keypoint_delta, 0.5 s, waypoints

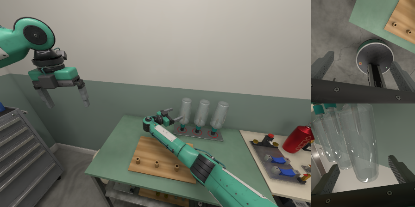R 137 497 651, 86 -1 51, -51 0 86, 95. L -300 226 351, 0 100 0, 100 0 6, 110. Base. Camera 705, 0 54 84, 100 0 0

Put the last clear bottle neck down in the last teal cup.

R455467475501500498502500499 L500500500500500500500500500 B500500500
